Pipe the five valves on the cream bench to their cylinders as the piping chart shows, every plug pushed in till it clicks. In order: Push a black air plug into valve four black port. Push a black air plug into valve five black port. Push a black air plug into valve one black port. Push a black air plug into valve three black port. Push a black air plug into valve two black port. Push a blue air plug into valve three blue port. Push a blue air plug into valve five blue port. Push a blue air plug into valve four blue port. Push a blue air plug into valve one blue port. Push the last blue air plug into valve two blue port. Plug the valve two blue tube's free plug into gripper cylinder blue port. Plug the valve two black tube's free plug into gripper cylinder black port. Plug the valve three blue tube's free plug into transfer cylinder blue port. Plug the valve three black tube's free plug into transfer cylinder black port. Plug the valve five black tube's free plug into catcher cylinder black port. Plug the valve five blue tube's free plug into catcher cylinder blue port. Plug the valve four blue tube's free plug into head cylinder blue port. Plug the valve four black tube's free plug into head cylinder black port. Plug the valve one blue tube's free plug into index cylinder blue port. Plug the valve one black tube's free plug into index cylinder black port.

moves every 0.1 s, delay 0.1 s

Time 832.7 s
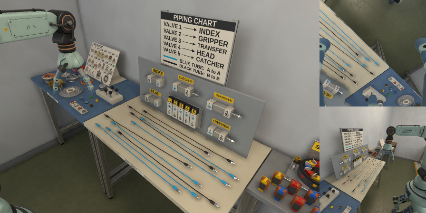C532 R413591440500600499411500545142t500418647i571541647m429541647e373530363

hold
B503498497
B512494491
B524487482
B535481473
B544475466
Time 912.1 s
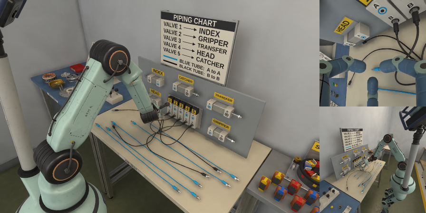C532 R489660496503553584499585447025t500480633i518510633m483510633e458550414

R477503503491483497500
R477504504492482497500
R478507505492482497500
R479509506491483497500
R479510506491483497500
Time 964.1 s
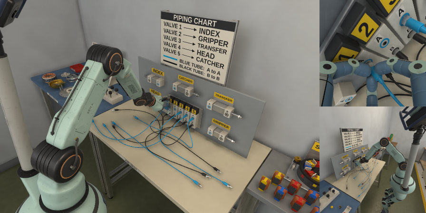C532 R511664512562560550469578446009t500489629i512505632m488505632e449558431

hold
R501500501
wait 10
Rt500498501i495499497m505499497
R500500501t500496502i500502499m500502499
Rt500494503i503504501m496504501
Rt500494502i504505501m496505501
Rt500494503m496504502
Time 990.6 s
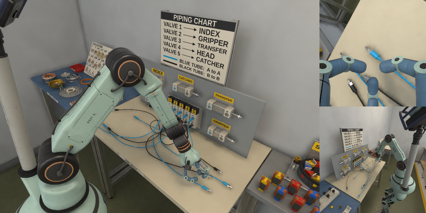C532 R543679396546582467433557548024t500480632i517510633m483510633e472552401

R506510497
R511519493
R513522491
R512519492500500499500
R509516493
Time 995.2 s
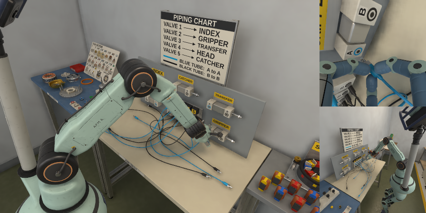C532 R558673456537573557440566455010t500487631i512504632m488505632e481561401

R501500500i492499495m508499496
R504501503499501501500t500501500i491498494m508499495
R508502505498501502500
R507502506498501501500
R505500505m509498495
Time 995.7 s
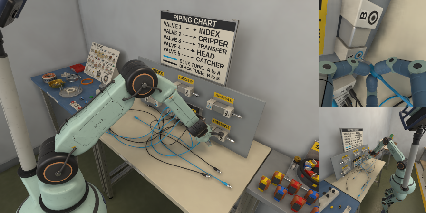C532 R560674457537574556439564454010t500487631i512504632m488505632e482562402

R504499504
R504499504501500500500
R504500504504501497500
R504500504507502493500
R504500504509502491500i491498494
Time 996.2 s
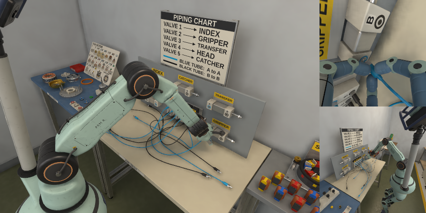C532 R562674459540571558440568457010t500488631i512505632m488506632e482564403

R505500504509502491500t500502498i493498496m507497496
hold
R503499502m507497496
R502499502501500499500
hold
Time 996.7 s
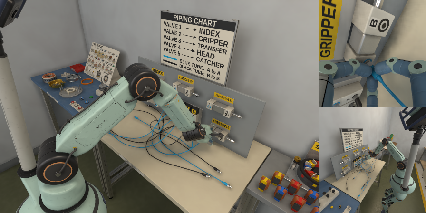C532 R564673460547562563446577465009t500489629i512505632m488506632e484566403

hold
R500500500
hold
hold
hold
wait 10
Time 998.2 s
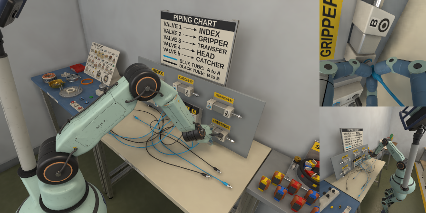C532 R564674460548561563446577466008t500490629i512505632m488505632e484566403

Rt500498501i496500497m504499497
Rt500494503i501503500m499502500
Rt500492503i504505501m496504501
Rm496504501
Ri504503501m496503501
Ri501501500m498501500
R499501499503500497500
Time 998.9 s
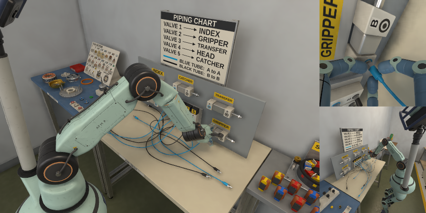C532 R564673460548561563447577466021t500482632i516509632m484509633e484566403

R498501498506501494500m501500500
R496502497508502492500
R495502496508502491500
R495503496508501490500
R495503496509501490500
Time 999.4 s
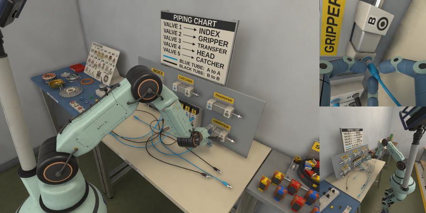C532 R562674459555549568455586475021t500481632i516510632m484510633e486568403

R495503495509502490500
R496502496508502491500t500505500i496497500m504497500
R498502498505501495500
Rm504497500
R500500501t500504500i496498500m505497500
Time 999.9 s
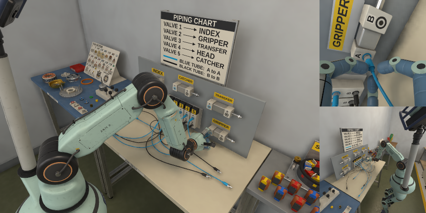C532 R561674457563530572468594489015t500485633i514508632m487508633e489574404

R501500502t500504500i496498500m505497500
R502500502t500504500i496498500m505497500
R502500503t500499500i496498500m501500499
R505500505t500501499i499499499m502499498
R508500508t500504497i495497496m506496496
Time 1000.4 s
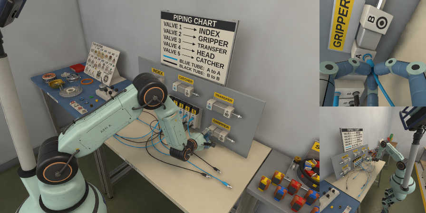C532 R561674458563530572468594489006t500488633i509505633m491505633e490575404

R509500510
R510500511
R509500509
R508500508
R504501504
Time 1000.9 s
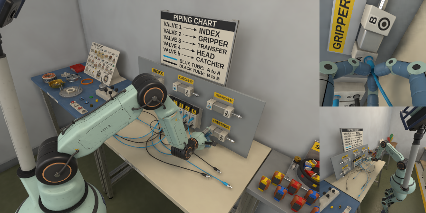C532 R562674459563530572468594489007t500488632i510506631m491506631e490576405

R501501501
R501501501
hold
hold
R500500500m506497497
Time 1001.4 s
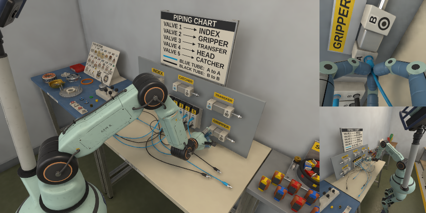C532 R562674459563529572468594489006t500488633i509505632m491505632e490575405

R499500499t500501498i499500499m502499498
R498501498500500500500t500496500i504503500m495503500
R497499497t500492500i508505500m491505500
R496492496500500502500t500492501i508505501m491505501
R496486495499501505500t500496500i505503501
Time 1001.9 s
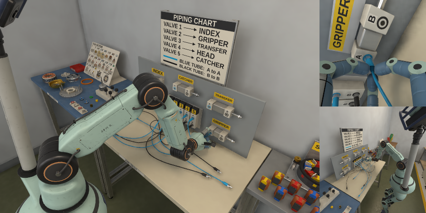C532 R561674458563530572468594489013t500484632i512507632m488507632e490575404

R495485493498504510500
R494486492498506514500
R493489490497507516500
R493491489496508517500
R494493487496510516500m501500500
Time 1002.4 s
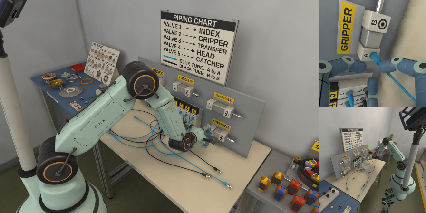C532 R558667454561544566450586489024t500480632i517510633m482510633e482562401

R495495486496511515500
R495496486496511514500
R496497486495512514500
R496499486495513513500
R496500486495513512500
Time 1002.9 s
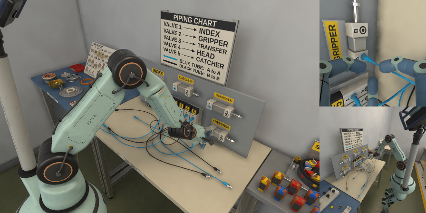C532 R555665446558565550427568496024t500480632i517510633m483510633e473552399

R497501486495513511500
R498501486494514511500
R498502486494515510500
R499502486494516508500
R500503487494516507500
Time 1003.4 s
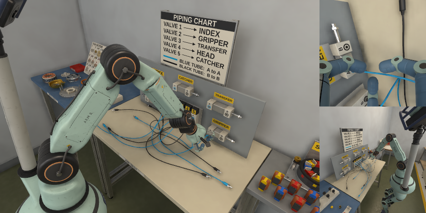C532 R553666438553580528416552511024t500480632i517510633m483510633e468549399

R502503487493516507500
R504503488493517505500
R506504488493517504500
R508505489493517502500
R509506491493517501500
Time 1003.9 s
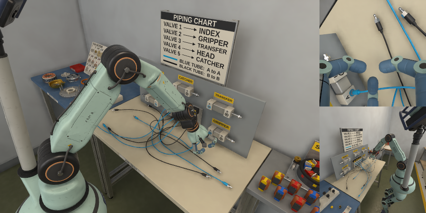C532 R555668430549587502417546532024t500480632i517510633m483510633e469551402

R509507493492517500500
R508509493492518500500
R507511495492517499500
R506513496492516498500
R506516495493514498500
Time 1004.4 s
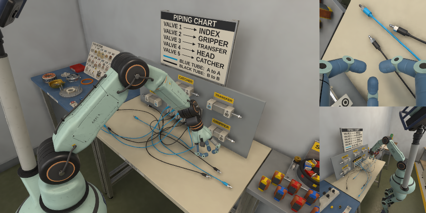C532 R559673425545586475430551550024t500480632i517510633m483510633e475559409

R506518496494512498500
R504512497496507498500
hold
R500500500500500500500
hold
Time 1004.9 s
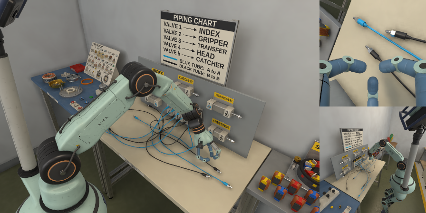C532 R561679423542581460441558556024t500480632i517510633m483510633e480569414

hold
R506509496500504500500
R512518491501507500500
R513521489501506500500
R510519490
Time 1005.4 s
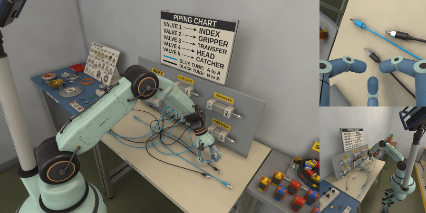C532 R564683421539582458444557560024t500480632i517510633m483510633e483573414

R507516492500500500500
R506513493
R503510496
R501508499t500505500i496498500m504497500
R500506501
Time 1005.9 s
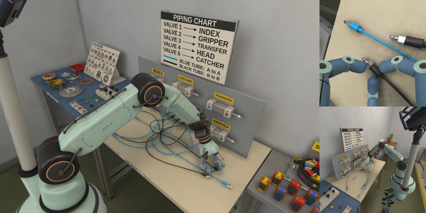C532 R567691417538582458445557561024t500480632i517510633m483510633e487579414

R500505500i495499500m505498500
Rt500504500i495499500m505498500
Rt500504500i495500500m505499500
Rt500499500i495500501m505498500
Rt500500499i497500498m502499498
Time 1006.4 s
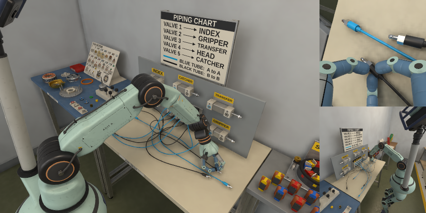C532 R567691417538582458445557561011t500486633i513506633m488506633e488580414

Rt500502498i495499496m504498496
Rt500504498m505499496
hold
hold
R500494501500499500500t500501500i494499497
R499485501500497500500
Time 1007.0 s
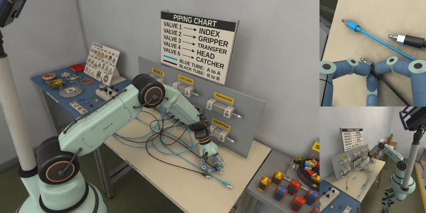C532 R567692417538582458445557561010t500487631i513505632m489505632e488580414

R498480502500491500500i494499496
R497481502501484501500m506499496
R497483501501481501500
R497484501501481501500t500500501
R496485503501481501500
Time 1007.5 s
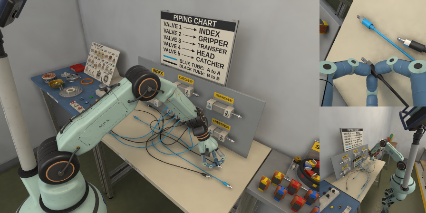C532 R567683418545583467433556549010t500488631i513505632m489505632e483570410

R495485503500481501500
R494485504500481500500
R494486505501481500500
R493488507501481500500
R494489507501482500500
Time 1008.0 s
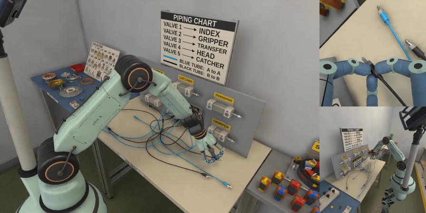C532 R564675421553584486419555522010t500488631i513505632m489505632e476559405

R495490509501481500500
R496491511501481499500
R498494512501481498500i493499495
R500495513501481498500
R501497514501481498500t500499501m507500496
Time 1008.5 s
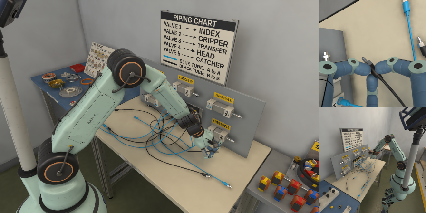C532 R562670427556583506417556494010t500488631i513505632m489505632e473553401

R502499514502481498500
R505500514502481497500
R507501513501481496500
R509503513501481496500
R510503512502481496500
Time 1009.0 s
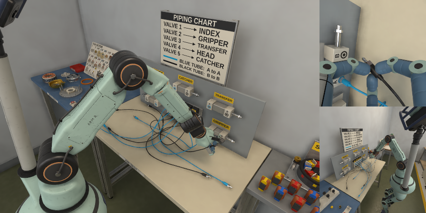C532 R563670435553580528427560467011t500487632i513505632m489506632e475554399

R510505511502482496500
R511505511502483495500
R512506511502486496500
R512506511501491497500
R508504508501496499500
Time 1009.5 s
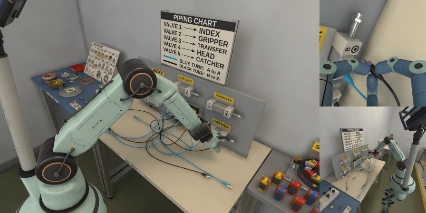C532 R569672442547575546446566448011t500487632i513505632m489506632e482561397

hold
hold
hold
R503502504499498500500t500501500i492497495
R506503508499497501500i491497494m508499495
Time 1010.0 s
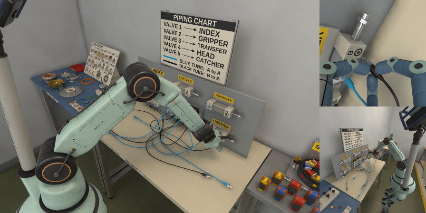C532 R571673444546574549448567447011t500487632i513505632m489506632e484563397

R506503507499498501500
R505501505
R504499504
R504499504501500499500
R504500505505500495500
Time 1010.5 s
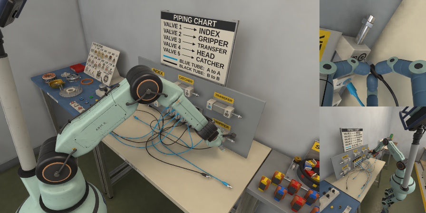C532 R574674447544575549449566444011t500487632i513505632m489506632e486566399

R503500505509500491500
R504500504511500489500
R505499504511500489500t500502498i493497496m507497496
R505499502507501493500
Rt500502498
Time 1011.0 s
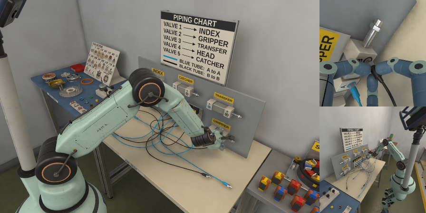C532 R575674449554560559460580455010t500488631i512506632m489506632e488568398

Rm507497496
hold
R500500500
hold
hold
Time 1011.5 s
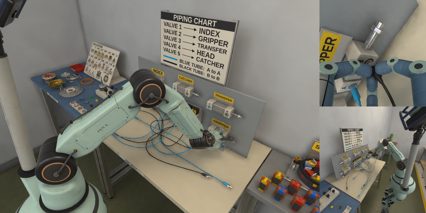C532 R576673449556558560461582457008t500490630i512505631m488505632e488569398

R501500501
hold
R500500500
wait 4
Rt500499501i494498497m506498497
Rt500496502i498501499m502501499
Rt500493502i502503500m497504500
Rt500493502i504504501m496505501
Ri504504501m496504501
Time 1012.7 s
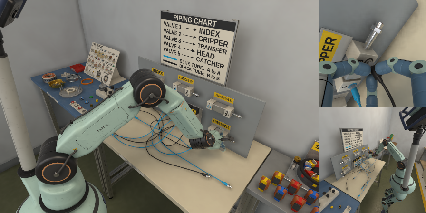C532 R576673449556558560461582457012t500486631i513506632m488506632e488569398

hold
R500500500501500499500i501501500
R499501499504500496500
R497502497508501493500
R495503494510501491500
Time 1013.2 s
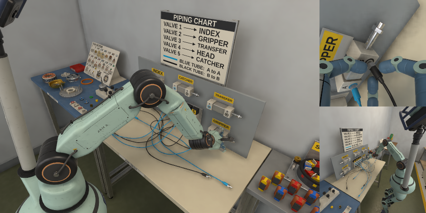C532 R576674449557555561463584460022t500482632i516510632m484510633e489569398

R493503492512501489500
R493504492512501488500
R495503494510501491500t500505500i496498500m504497500
hold
R500500500t500505500i496498500m505497499
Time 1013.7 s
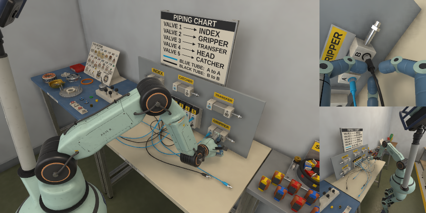C532 R573674446566531568478595478020t500483632i516509632m484509633e493576397

R501500501500500499500t500504500i496497500m505497499
R501500502t500504500i496497500m505498500
R502500502t500499500i496497500m504498500
R504500503i496498500m500500501
R506500506t500501500i499500500m501499500
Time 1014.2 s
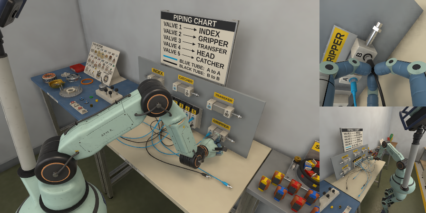C532 R573674446567529569480596479006t500488633i510505633m491506633e494577397

R508499508t500505498i496498497m505498497
R510500510
R510501510
R508501509
R506501507
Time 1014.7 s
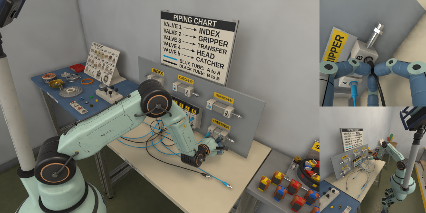C532 R575674447567530569480596479007t500488632i510506631m490506631e494578398

R502501503
R500501501
R501501501
hold
hold
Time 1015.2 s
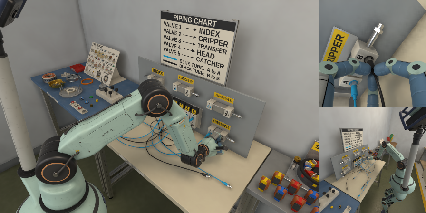C532 R574674447567529569480596479007t500488633i510505632m491506632e494578398

R500500500t500503498i497498498m504497498
R499500499t500498499i501501500m499500500
R498500498t500493500i506504501m493503501
R497499497t500492501i508505501m492505501
R496492496500500502500t500494501m493504501
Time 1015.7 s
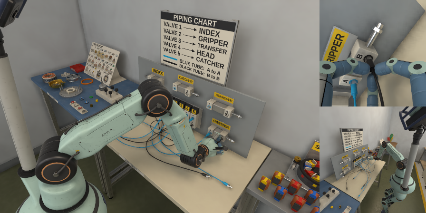C532 R574674447567529569480596479013t500484632i512507632m488507632e494577397

R496486495500501505500t500497500
R494485493499504510500
R493486490499507514500
R493488488499508516500
R493490486499509516500
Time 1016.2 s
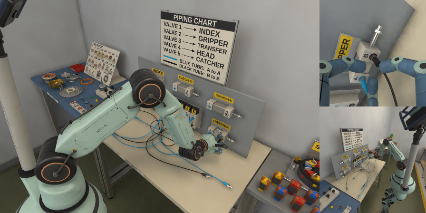C532 R571668443566541564463591480024t500480633i518510633m483510633e488567395

R494493485498510516500
R495495484498511515500
R495498483497512514500
R495500484497512514500
R496500485497513513500
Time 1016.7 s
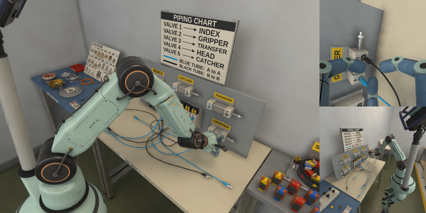C532 R567666433563560549436576488024t500480633i518510633m483510633e480557393

R497500484497514512500
R496501483497515511500
R497502484497515510500
R497503484496515510500
R498502484496515509500
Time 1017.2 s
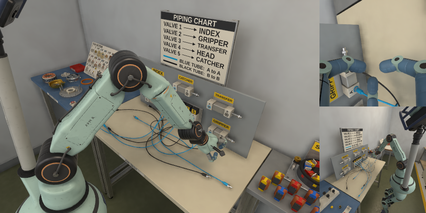C532 R566667424559575529421561504024t500480633i518510633m483510633e475552393

R498502484496516507500
R498502484496517506500
R499503484495517506500
R499503484495517505500
R500504485495517504500
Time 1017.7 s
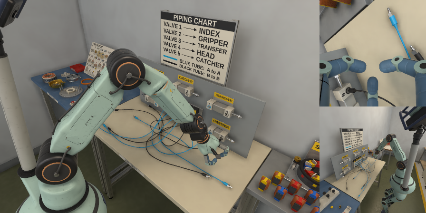C532 R565668414554584505418552525024t500480633i518510633m483510633e473551395

R501504485494517503500
R502506486494518502500
R502509487494518502500
R503511489493517501500
R504513490493517500500
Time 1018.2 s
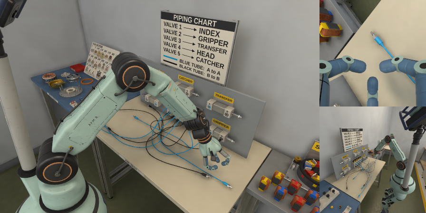C532 R565672406548585480427552545024t500480633i518510633m483510633e476555398

R505517492494515499500
R506519494495511498500
R504513497497506499500
hold
hold
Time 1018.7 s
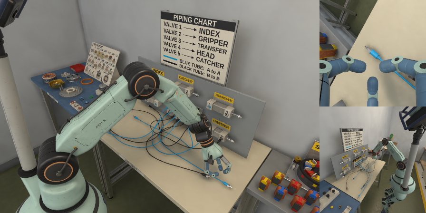C532 R567679402543582463438557554024t500480633i518510633m483510633e483565403

hold
R506510496499500499500
R511519491499501499500
R513522490
R512518491500500500500
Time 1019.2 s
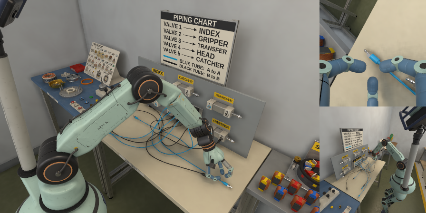C532 R570684400544582462439558554024t500480633i518510633m483510633e486568403

R509516492
R506513494
R503510497
R501509499t500506500i495497500m505497500
R500506500
